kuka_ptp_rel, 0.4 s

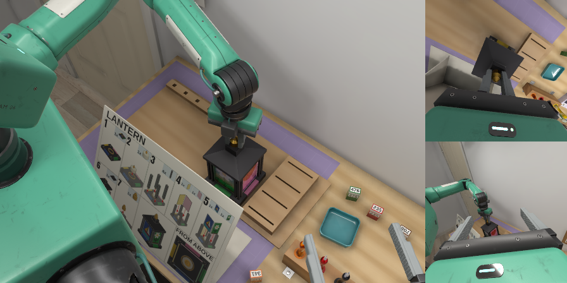R joints -3 44 43 133 -59 72 -30, 394 -330 472, 47 88 -7, 88 -47 1, 110. L joints 93 25 -102 115 -93 79 124, 461 36 206, 0 1 -100, 54 -84 -1, 21. Torso joints 695. Camera 145 -396 1035, 28 47 -84, 82 -57 -5

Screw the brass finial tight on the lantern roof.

L: PTP_REL {A1 -0.22, A2 0.16, A3 -0.05, A4 0.00, A5 -0.29, A6 -0.36, A7 -12.04}
L: GRIP(16.4)
